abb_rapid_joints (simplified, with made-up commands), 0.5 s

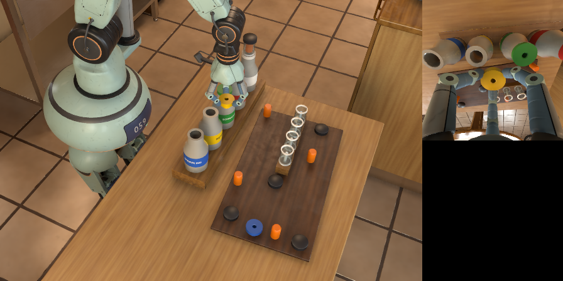R joints -12 10 129 -1 36 -43, 354 79 213, 1 1 -100, 56 83 1, 38, tips 0 -26 145, 24 14 146, -24 14 146. Torso joints 318. Base. Camera 725 -801 1145, -28 59 -76, 90 44 1
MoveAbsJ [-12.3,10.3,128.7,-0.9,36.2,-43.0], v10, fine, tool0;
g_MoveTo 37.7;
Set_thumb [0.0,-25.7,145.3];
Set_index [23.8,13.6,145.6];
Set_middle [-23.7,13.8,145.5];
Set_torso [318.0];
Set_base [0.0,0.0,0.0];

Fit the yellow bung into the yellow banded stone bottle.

MoveAbsJ [-8.2,6.2,134.1,-0.5,35.2,-51.8], v100, fine, tool0;
g_MoveTo 22.9;
Set_thumb [0.0,2.0,130.5];
Set_index [-11.8,-6.6,121.0];
Set_middle [11.4,-6.9,120.5];
